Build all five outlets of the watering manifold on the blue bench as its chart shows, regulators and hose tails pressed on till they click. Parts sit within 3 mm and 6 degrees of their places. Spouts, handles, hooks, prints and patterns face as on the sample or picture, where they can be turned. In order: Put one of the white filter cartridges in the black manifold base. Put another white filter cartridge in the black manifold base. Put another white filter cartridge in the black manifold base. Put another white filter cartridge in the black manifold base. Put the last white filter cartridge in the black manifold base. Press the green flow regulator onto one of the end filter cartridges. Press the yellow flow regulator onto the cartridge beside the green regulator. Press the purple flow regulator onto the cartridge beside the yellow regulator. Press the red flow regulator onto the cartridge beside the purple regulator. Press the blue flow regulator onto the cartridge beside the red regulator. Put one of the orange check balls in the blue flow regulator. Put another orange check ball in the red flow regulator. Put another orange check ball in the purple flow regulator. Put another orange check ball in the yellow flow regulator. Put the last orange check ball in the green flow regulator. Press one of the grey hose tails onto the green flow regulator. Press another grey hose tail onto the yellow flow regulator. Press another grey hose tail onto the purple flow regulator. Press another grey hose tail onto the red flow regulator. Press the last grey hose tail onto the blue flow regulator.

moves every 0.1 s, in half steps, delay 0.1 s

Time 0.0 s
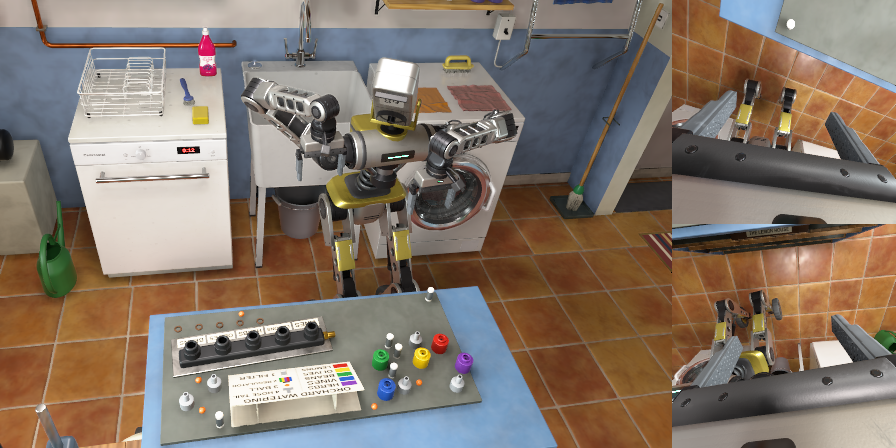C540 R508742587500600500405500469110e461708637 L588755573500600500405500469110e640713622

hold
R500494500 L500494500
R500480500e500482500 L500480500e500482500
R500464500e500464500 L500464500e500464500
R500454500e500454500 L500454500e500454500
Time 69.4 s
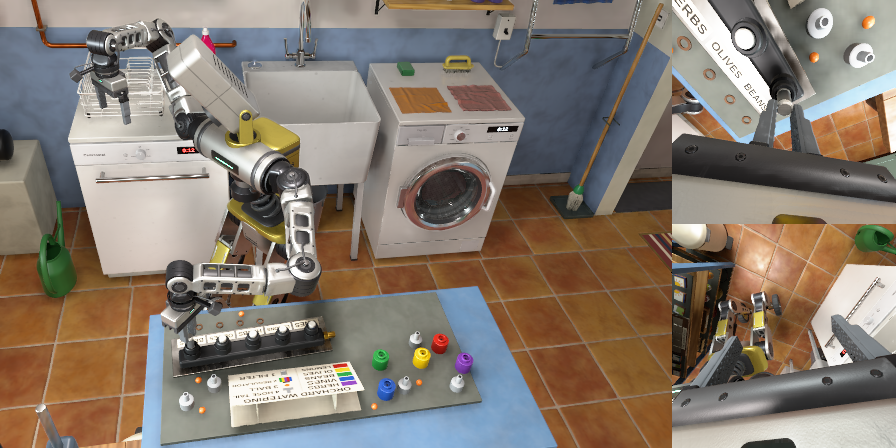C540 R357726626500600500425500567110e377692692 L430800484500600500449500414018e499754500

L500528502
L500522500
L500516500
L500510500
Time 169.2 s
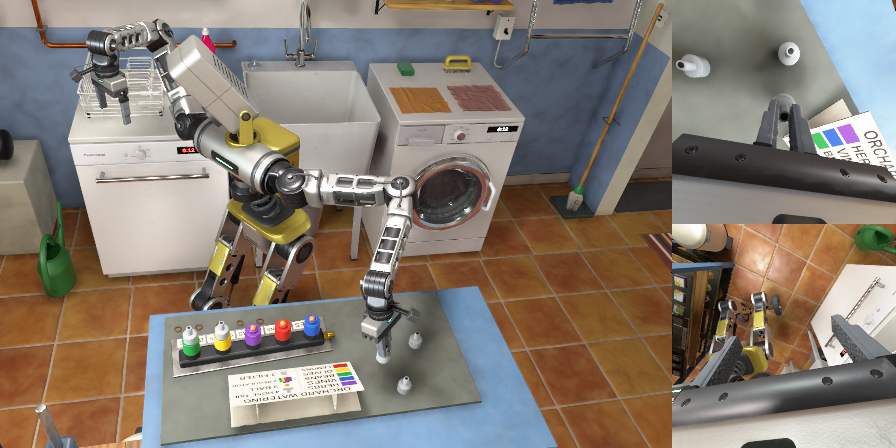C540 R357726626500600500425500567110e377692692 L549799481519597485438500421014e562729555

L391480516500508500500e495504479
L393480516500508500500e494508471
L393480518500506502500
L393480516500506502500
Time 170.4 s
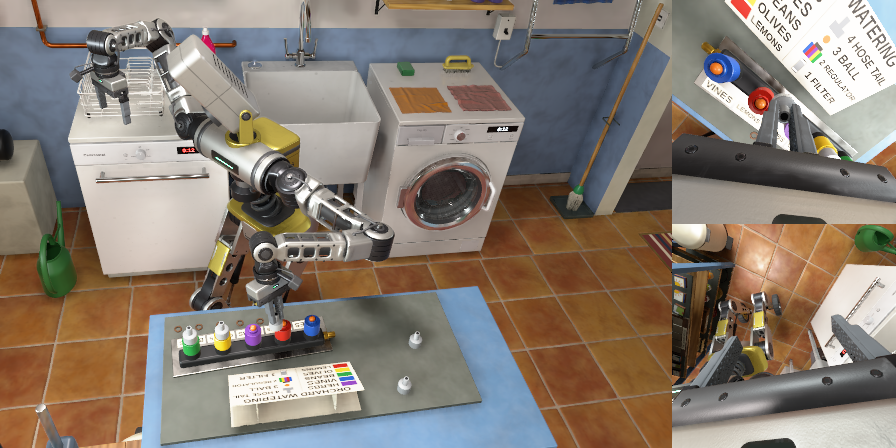C540 R357726626500600500425500567110e377692692 L479785492516597482426500433014e540744517

L433516510500506500500
L460518506
hold
hold
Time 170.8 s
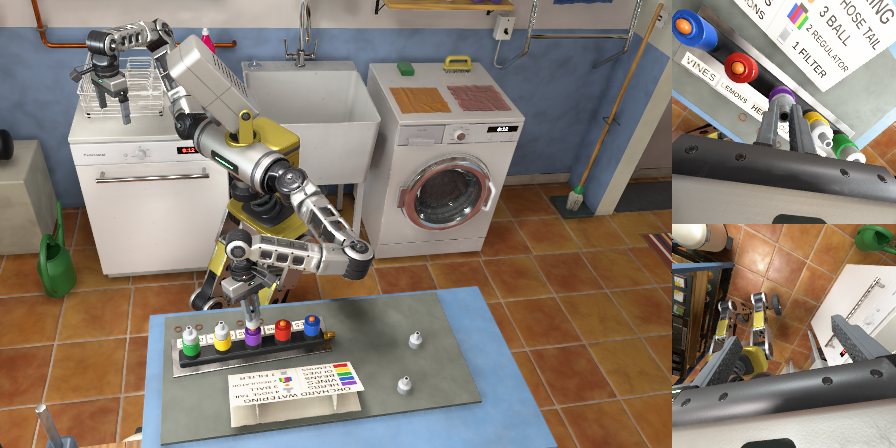C540 R357726626500600500425500567110e377692692 L470788493516597482424500435014e531749511

hold
hold
hold
L500508498
L500516498
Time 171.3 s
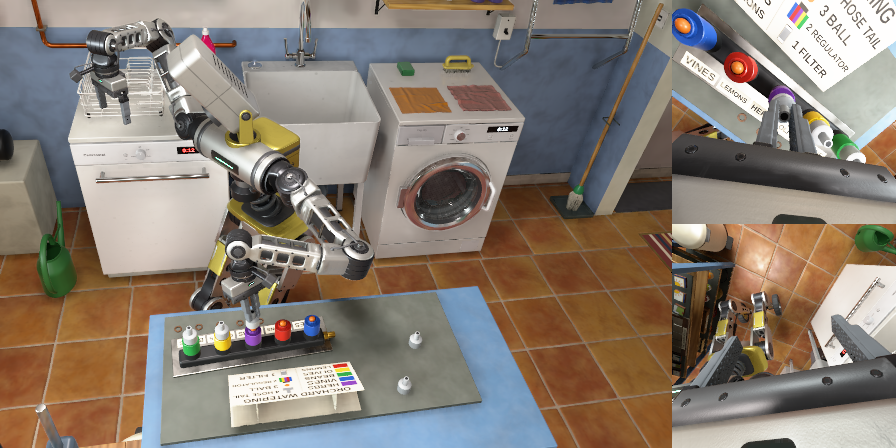C540 R357726626500600500425500567110e377692692 L470788493516597482424500435014e532749511

L500518500
L500518500
L500518500
L500520500
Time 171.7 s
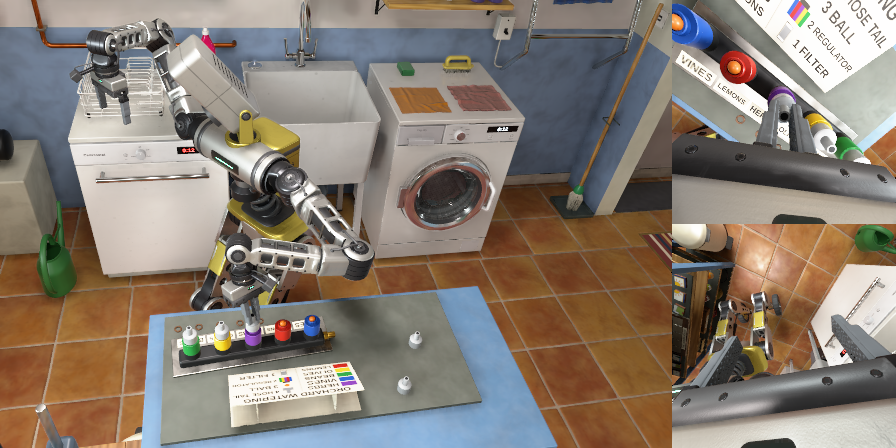C540 R357726626500600500425500567110e377692692 L470792493516597482424500435014e532749511

L500522500
L500528500
L500532500
L500540498
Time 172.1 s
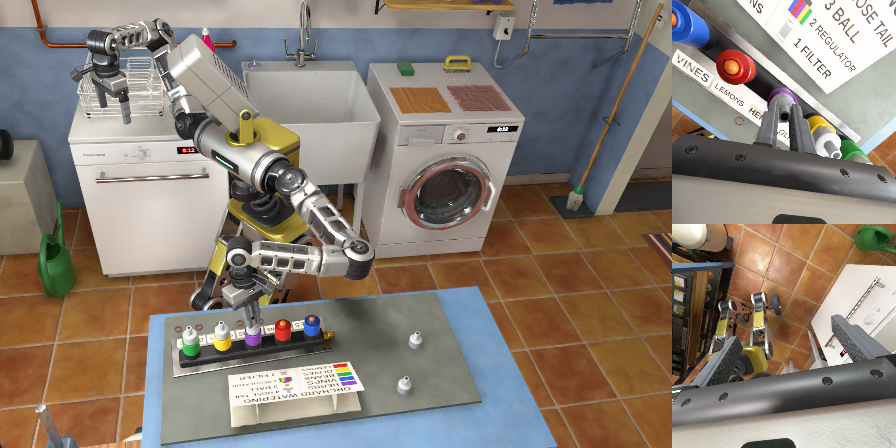C540 R357726626500600500425500567110e377692692 L470794493516597481424499435014e532749512

L500542498
L500540498
L500522498
L500504500e502492500
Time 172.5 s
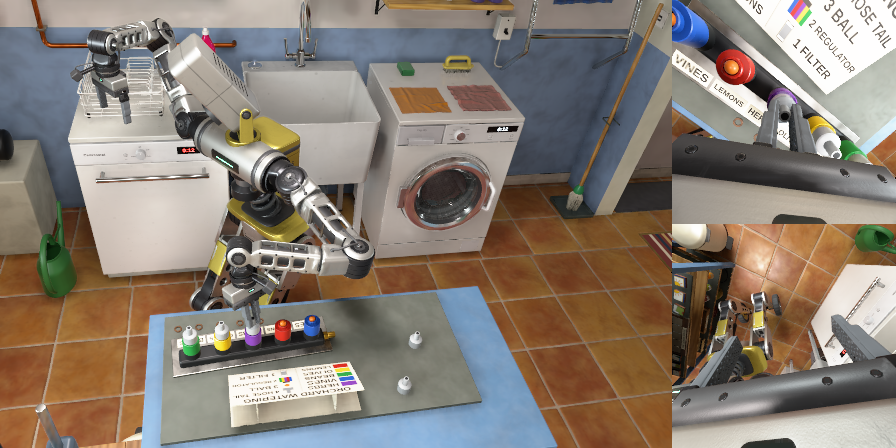C540 R357726627500600500425500567110e377692692 L470794493516597480424499435014e532750512

L498500500
hold
hold
hold
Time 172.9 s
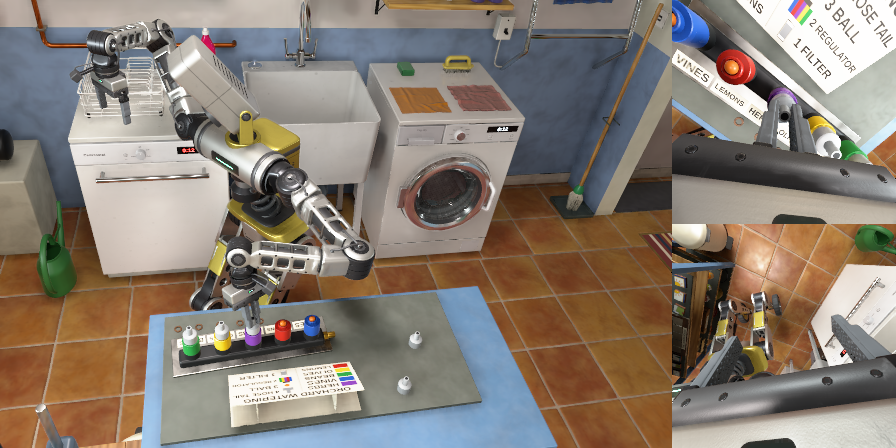C540 R357726626500600500425500567110e377692692 L470794493516597481424500435014e532749511

L498500500502502500517
hold
hold
hold
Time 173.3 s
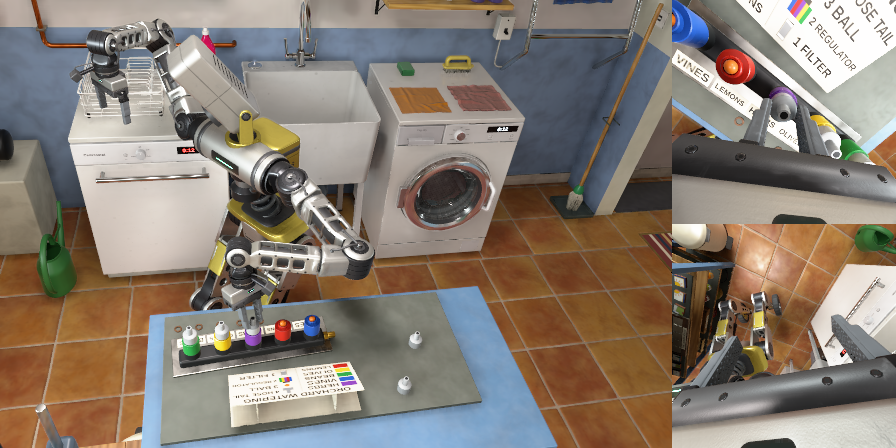C540 R357726626500600500425500567110e377692692 L470794493516597482424500435031e532749511

L502496500
L502472498
L510450497
L541452490502500502500
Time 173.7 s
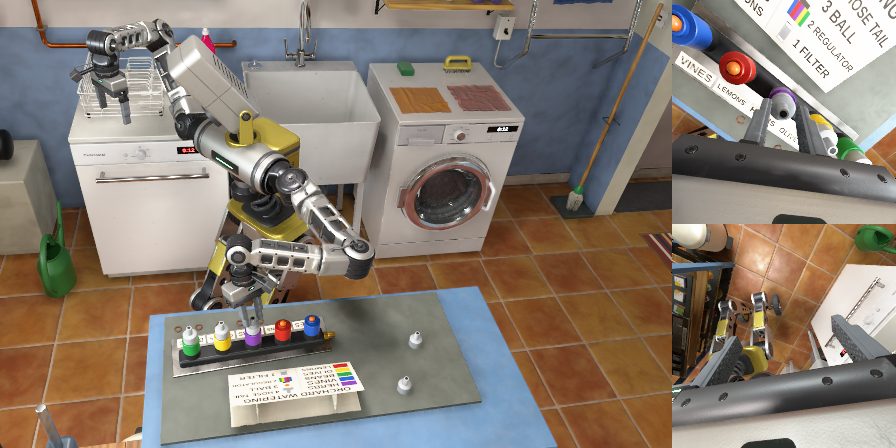C540 R357726626500600500425500567110e377692692 L470788493516597482424500435031e532747511

L574470483503498504500
L594492478505498505500
L598510477505500505500
L598518477505500503500
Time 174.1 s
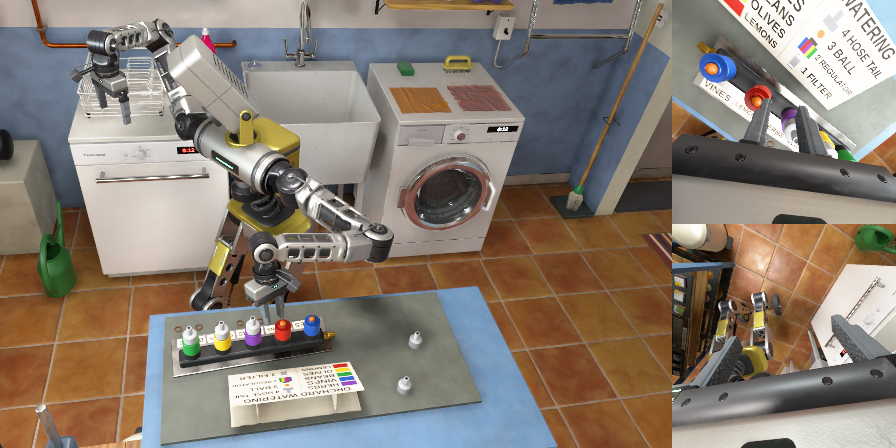C540 R357726626500600500425500567110e377692692 L489786489513598485424500435031e548740525

L598520477505500503500
L600520477505500503500
L600520477505500505500
L598520477505500505500e524486551
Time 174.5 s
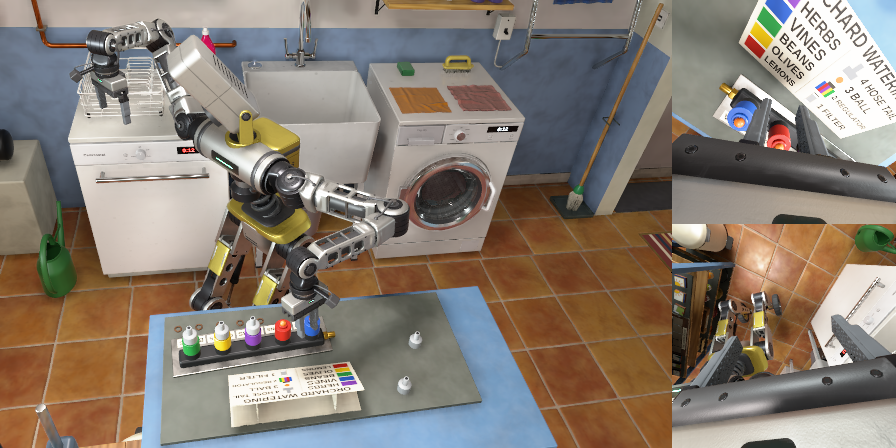C540 R357726626500600500425500567110e377692692 L510790483509599489424500435031e557733540

L598520477505500503500e518496540
L598522477505502503500
L598522477507502503500
L598520477505500503500
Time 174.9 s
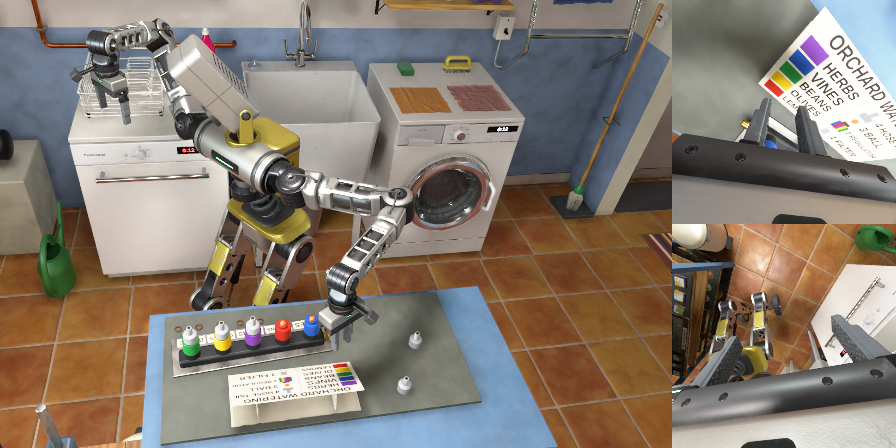C540 R357726626500600500425500567110e377692692 L532795478506600493424500435031e560732547

L598520477505500503500
L598520477505500503500
L596522478505500503500
L596524478505500503500e493516479
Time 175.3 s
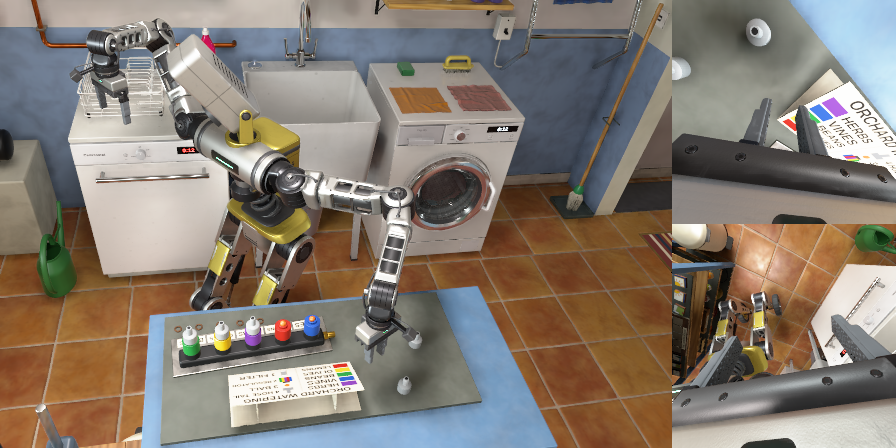C540 R357726626500600500425500567110e377692692 L553799473503600497424500435031e560732546

L592528478505500503500e490522471
L572534483505500503500e487520468
L549538489e489518469
L523526493
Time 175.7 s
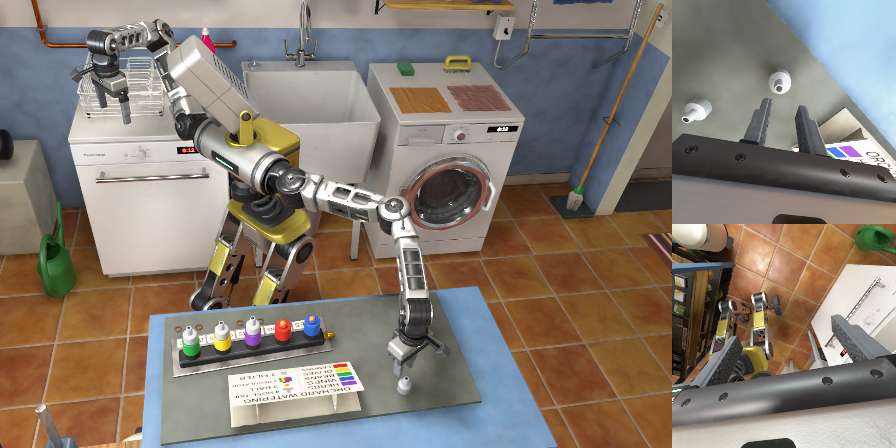C540 R357726626500600500425500567110e377692692 L569806470500600500424500435031e557737539

L508508497
L500500500
hold
L500502500
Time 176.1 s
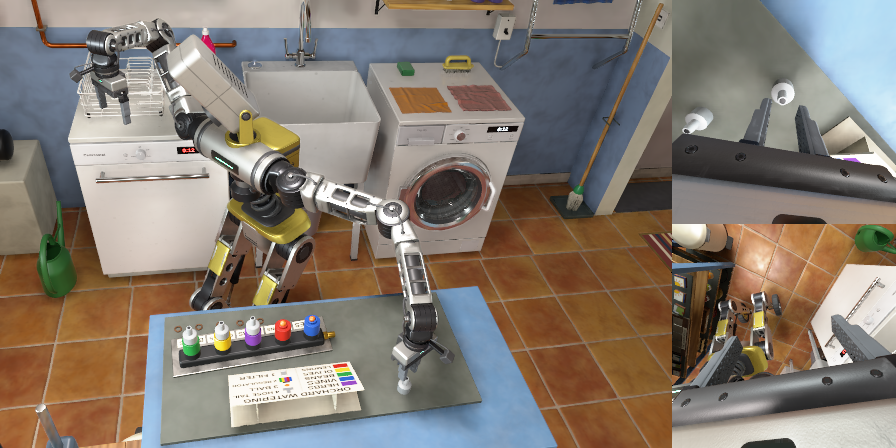C540 R357726626500600500425500567110e377692692 L570807469500600500424500435031e557737539

L500516500
L500532502
L500540502
L502538500
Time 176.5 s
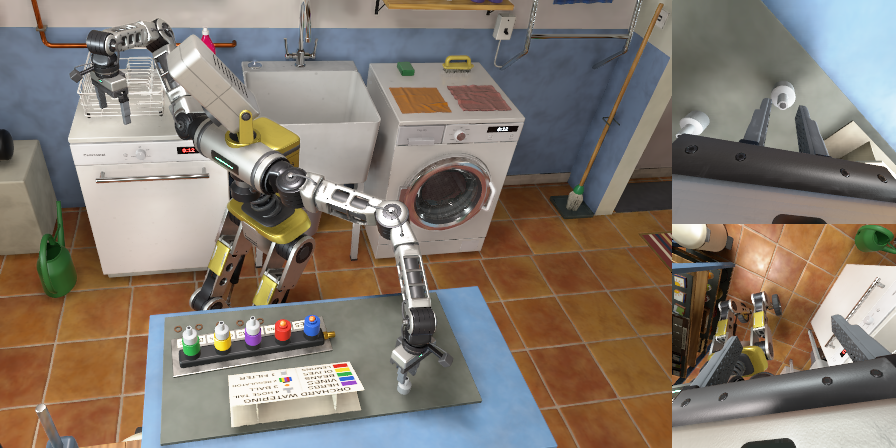C540 R357726626500600500425500567110e377692692 L570813469500600500424500435031e556738538

L502530500
L500522500
L498512500
hold
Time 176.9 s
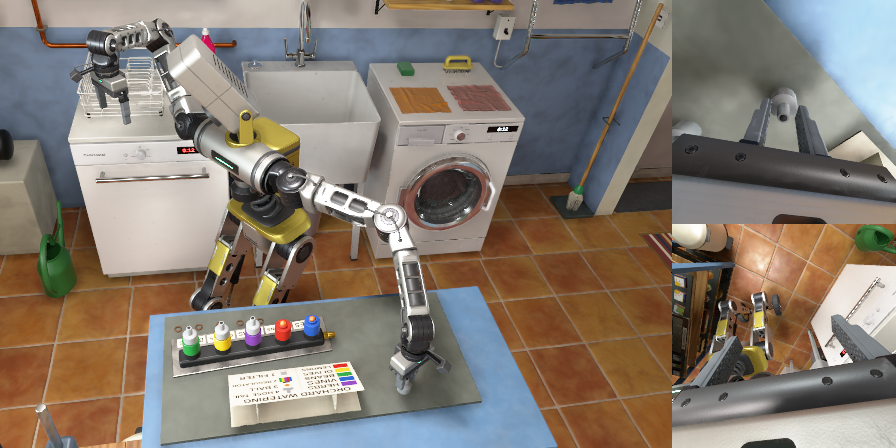C540 R357726626500600500425500567110e377692692 L570818469500600500424500435031e556739536

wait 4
L502500502
hold
L500500500
hold
hold
L500500500500500500469
